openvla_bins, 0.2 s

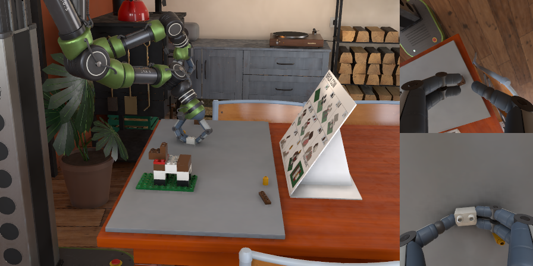R -27 32 1738, 0 95 32, -92 -13 38, 28, tips 0 -23 129, 12 22 131, -12 22 131. L -63 -199 1954, 0 95 32, 57 -26 78, 16, tips 0 17 129, 12 -16 131, -12 -16 131. Base. Camera 610, 0 -95 -33

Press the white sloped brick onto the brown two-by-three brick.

128 128 128 128 128 128 24 128 132 126 128 125 127 128 126 127 128 128 128 128 128 128 32 128 128 128 128 128 128 128 128 128 128 128 128
